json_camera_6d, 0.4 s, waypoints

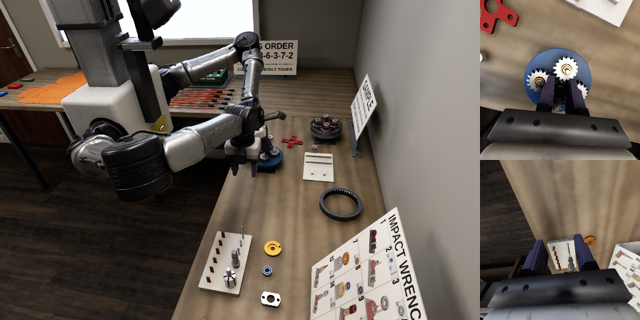R 15 29 860, 8 79 61, 97 7 -22, 47. L 103 -52 1113, 42 73 54, -4 61 -79, 21. Base. Camera 727, -8 -79 -61
{"right": {"position": [0.015, 0.029, 0.860], "rotation": [0.215, -0.607, 0.765, 0.973, 0.070, -0.218], "gripper": 0.047}, "left": {"position": [0.103, -0.052, 1.113], "rotation": [0.906, -0.309, -0.290, -0.043, 0.612, -0.789], "gripper": 0.021}, "base": [0.000, 0.000, 0.000]}

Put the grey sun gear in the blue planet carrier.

{"right": {"position": [0.015, 0.029, 0.860], "rotation": [0.215, -0.607, 0.765, 0.973, 0.070, -0.218], "gripper": 0.047}, "left": {"position": [0.103, -0.051, 1.113], "rotation": [0.908, -0.307, -0.285, -0.044, 0.607, -0.794], "gripper": 0.036}, "base": [0.000, 0.000, 0.000]}
